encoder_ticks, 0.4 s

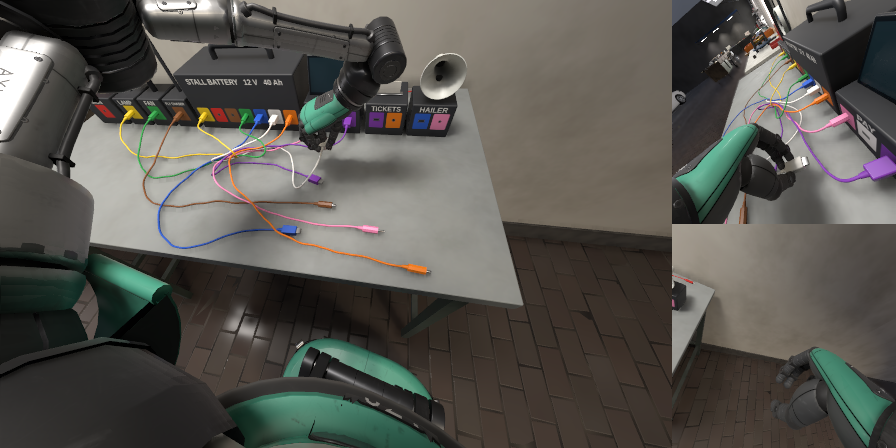R joints 149 84 -85 114 -90 109 -139, 395 -386 359, 1 1 -100, 96 -27 0, 24, tips 15 27 124, 24 66 125, 6 66 125, -10 40 66, -21 39 59. L joints 120 30 -118 90 87 -109 161, 542 232 62, 9 9 -99, 28 -96 -6, 9, tips 15 -34 124, 25 -60 125, 6 -57 125, -10 -43 56, -22 -42 51. Torso joints 178. Base. Head 21 46. Camera 163 29 387, 48 25 -84, 35 -93 -8
3749,3006,1086,3339,1022,3288,466,24,15,27,124,24,66,125,6,66,125,-10,40,66,-21,39,59,3418,2391,707,3070,3040,812,3883,9,15,-34,124,25,-60,125,6,-57,125,-10,-43,56,-22,-42,51,178,0,0,2048,2290,2570

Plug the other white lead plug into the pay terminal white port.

3748,3006,1086,3339,1022,3287,466,24,15,27,124,24,66,125,6,67,125,-10,40,66,-21,39,59,3395,2371,706,3020,3042,814,3892,0,18,-60,114,22,-48,120,5,-45,119,-10,-43,56,-21,-41,51,178,0,0,2048,2289,2570
